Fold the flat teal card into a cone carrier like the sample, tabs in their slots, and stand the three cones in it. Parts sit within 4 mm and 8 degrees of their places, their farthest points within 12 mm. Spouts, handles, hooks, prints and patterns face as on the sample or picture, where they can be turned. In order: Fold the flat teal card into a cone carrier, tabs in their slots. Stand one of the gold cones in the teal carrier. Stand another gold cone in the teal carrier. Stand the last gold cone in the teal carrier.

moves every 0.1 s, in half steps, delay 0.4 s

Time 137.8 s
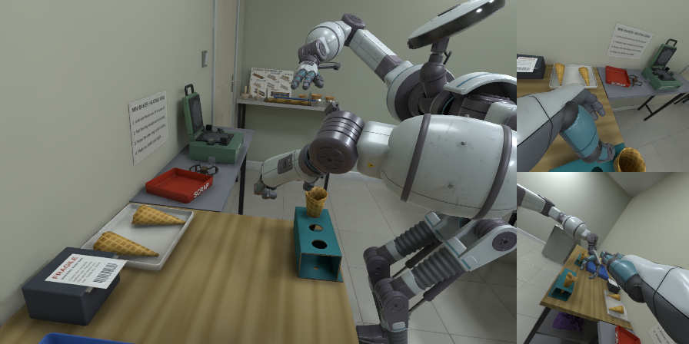C522 R540541506487592462471460413035t572628592i538677619m506690626e605474645 L517575420531571563594468490064t521484653i530400655m506400654e628531332

L369518523471454477500e362470572
L373518525470452481500e367468581
L379520524470452485500e378468587
L387522526470450487500e385472596
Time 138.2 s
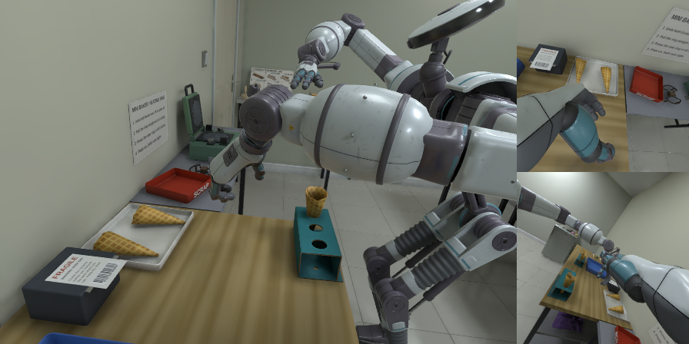C522 R540541506487592462471460413035t572628592i538677619m506690626e605474645 L492576423530573562584449519064t521484653i530400655m506400654e605528339

L395522527469450493500e394474599
L403526528466450497500e402478603
L411528525466450499500e409482606
L420528524465450503500e417486609
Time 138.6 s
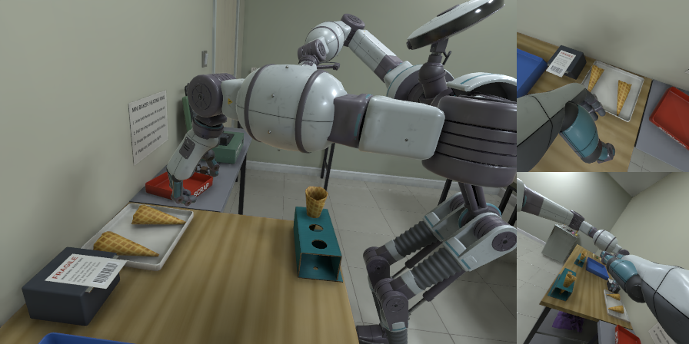C522 R540541506487592462471460413035t572628592i538677619m506690626e605474645 L463581428520582554560446559064t521484653i530400655m506400654e572520360

L430528524465452507500
L440530523464452509500
L453530519466456511500
L463530517470462512500
